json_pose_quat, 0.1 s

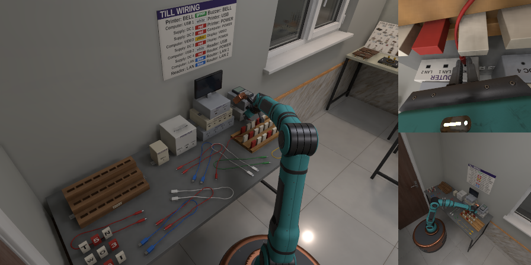R 832 -265 841, 53 1 -85, -30 94 -18, 11. Camera -261 519 1807, 71 -29 -64, -38 -93 0
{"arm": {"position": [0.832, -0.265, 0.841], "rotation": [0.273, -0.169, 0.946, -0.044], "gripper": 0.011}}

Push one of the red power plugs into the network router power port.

{"arm": {"position": [0.824, -0.268, 0.841], "rotation": [0.255, -0.168, 0.951, -0.046], "gripper": 0.000}}
